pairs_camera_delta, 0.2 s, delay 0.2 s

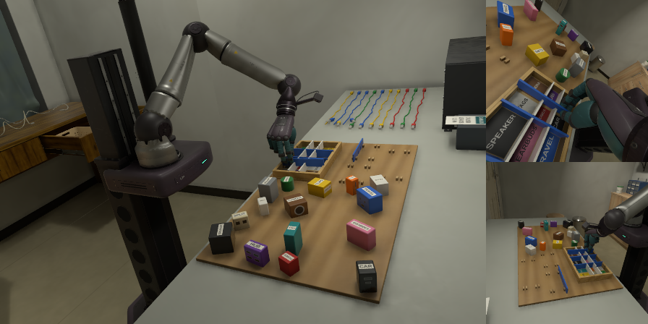R 145 -10 1145, 17 93 33, -46 38 -80, 0, tips 15 40 124, 24 54 126, 7 53 125, -9 41 58, -20 38 57. Base. Camera 1300, -17 -90 -40

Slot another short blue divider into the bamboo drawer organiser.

position x=+2 y=+10 z=+4 thumb thumb_x=+2 thumb_y=+17 thumb_z=-7 index index_x=-2 index_y=-9 index_z=-4 middle middle_x=-1 middle_y=-9 middle_z=-5 ring ring_x=+0 ring_y=+0 ring_z=+0 little little_x=+1 little_y=+0 little_z=+0
